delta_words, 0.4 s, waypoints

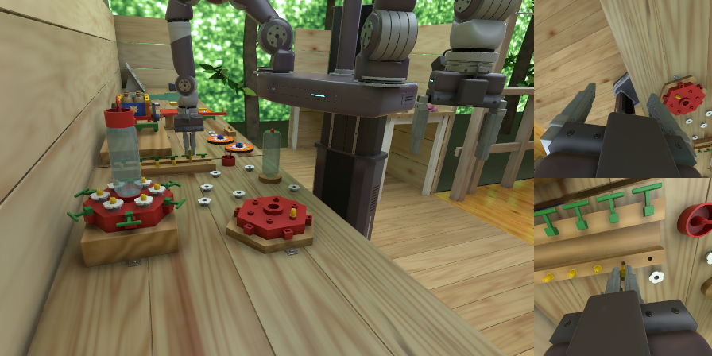R -256 326 1061, 0 100 0, 94 0 33, 10. L 312 138 519, 0 100 -1, -98 0 21, 94. Base. Camera 405, 1 37 93, 100 -4 0

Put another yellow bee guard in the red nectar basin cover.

R right 35 up 43 near 52 tipaway 0 close 10 L right 0 B500500500
